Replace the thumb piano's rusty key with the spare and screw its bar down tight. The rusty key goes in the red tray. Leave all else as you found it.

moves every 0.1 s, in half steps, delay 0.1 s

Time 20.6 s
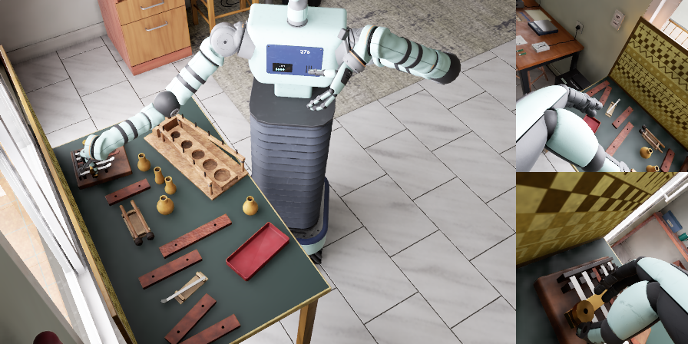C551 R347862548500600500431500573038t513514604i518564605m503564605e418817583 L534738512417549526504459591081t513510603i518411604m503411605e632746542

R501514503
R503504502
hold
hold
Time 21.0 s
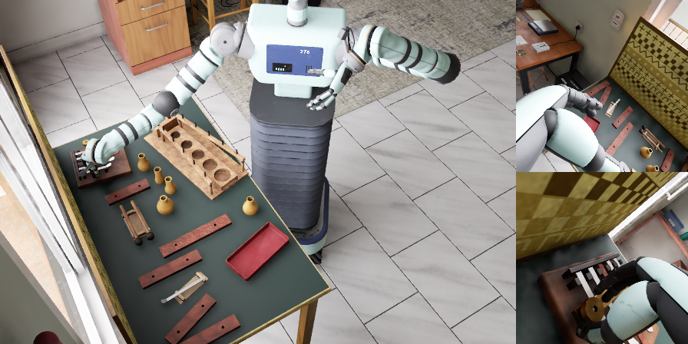C551 R347866548500600500431500573038t513514604i518564605m503564605e418817583 L534737512417549526504459591081t513510603i518411604m503411605e632746542

hold
Rt500506500i500495500m500495500
hold
Ri500495500m500495500
Rt500505500i500495500m500495500
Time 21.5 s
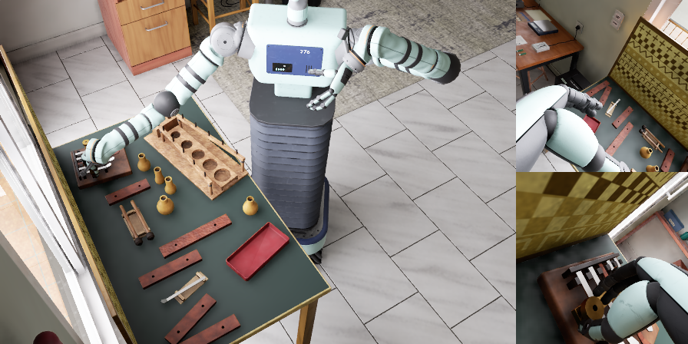C551 R347866548500600500431500573028t513519604i518559605m503559605e418817583 L534737512417549526504459591081t513510603i518411604m503411605e632746542

Rt500504500i500495500m500495500
Rt500499500i500495500m500495500
Ri500499500m500495500
Rm500495500
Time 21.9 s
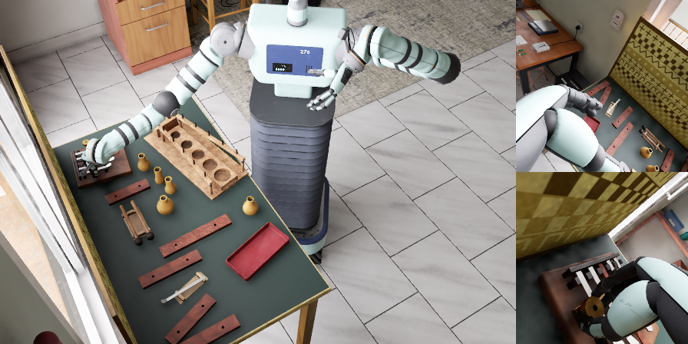C551 R347866548500600500431500573023t513520605i518556606m503555605e418817583 L534737512417549526504459591081t513510603i518411604m503411605e632746542

Rt500507499i499495499m500499499
Rt501516496i499489497m500497498
Rt501519495i499488496m500495497
Ri499488496
Ri499487496m501494498
Rt501517495
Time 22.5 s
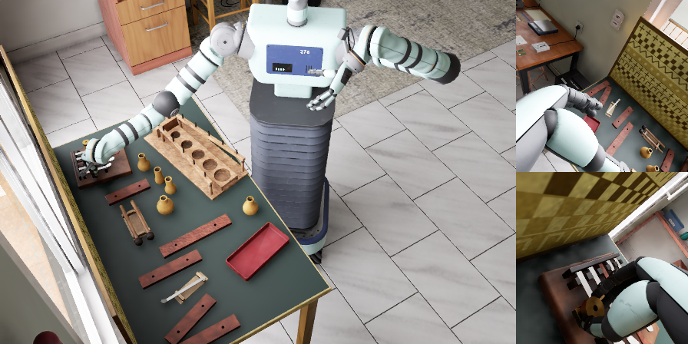C551 R347866548500600500431500573020t513522604i518554605m504553605e418817583 L534737512417549526504459591081t513510603i518411604m503411605e632746542

Rt501518495
hold
Rt501519494i499487495
Rt502520494i499486495m500494497
R502496501500494500500m500493497
R502496501500462500500t502521493i500485495
R504494500500434500500e494540577
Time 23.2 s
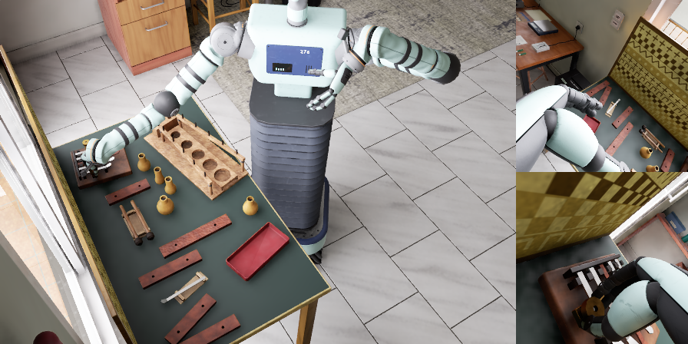C551 R347866548500600500423500564019t513522604i518554605m503553605e418820587 L534738512417549526504459591081t513510603i518411604m503411605e632746542

R504494500500450500500t502523492
Rt502523492i498483494m500492497
hold
R503496499500500500500
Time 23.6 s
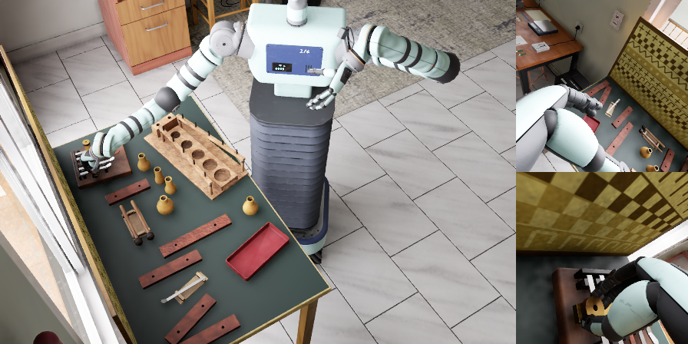C551 R347866548500600500411500545019t513523604i518555606m503553605e417823594 L534737512417549526504460591081t513510603i518411604m503411605e632746542

Rm501492497
R503494502500492500500
R502496504498458499500
R501496503498422499500
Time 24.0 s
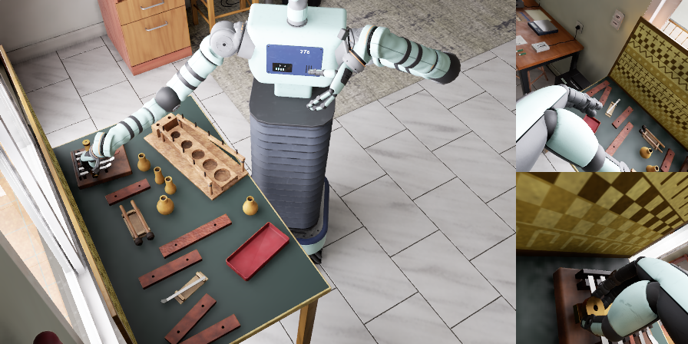C551 R347866548500600500405500533019t513523604i517555606m503553605e417824599 L534738512417549526504459591081t513510603i518411604m503411605e632746542

R501496503500406500500
R503496502500400500500
R503496502498400499500
R502496501498400499500
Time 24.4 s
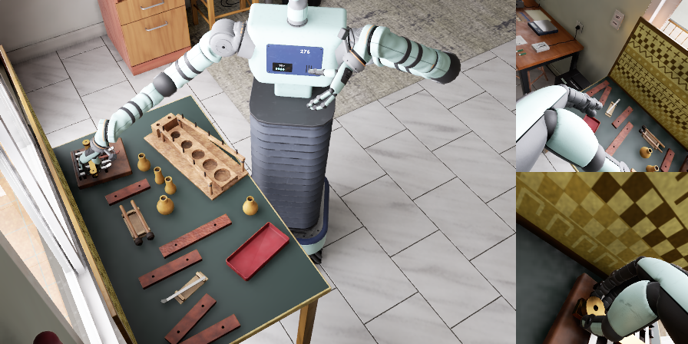C551 R347866548500600501408501461019t513523604i517555606m503553605e411821618 L534737512417549526504459591081t513510603i518411604m503411605e632746542

R502496501498400499500
R501496503498402499500
R501496503498402499500
R501496503498408499500
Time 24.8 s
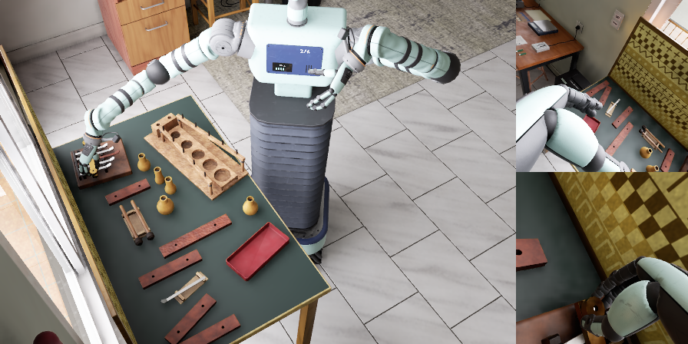C551 R347866548500600501459501409019t513523604i517555606m503553605e406813620 L534737512417549526504459591081t513510603i518411604m503411605e632746542

R502496501497442501500
hold
Rt500524491m501493497
R501496503501500498500
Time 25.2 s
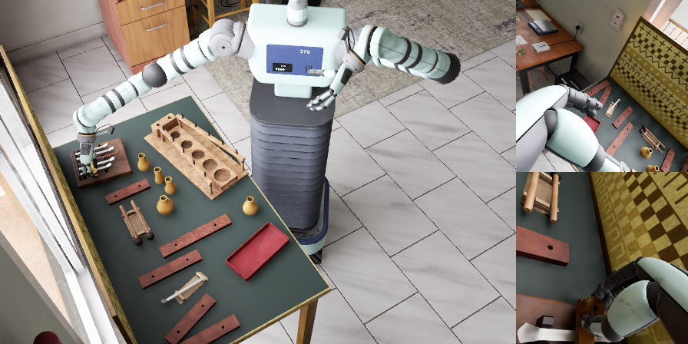C551 R347866547500600500483500401019t514522604i517554606m503553605e405812615 L534737512417549526504459591081t513510603i518411604m503411605e632746542

hold
R502496501500500500500
Rt500518495i500487496m500495498
Rt500506499i500496499m500498500
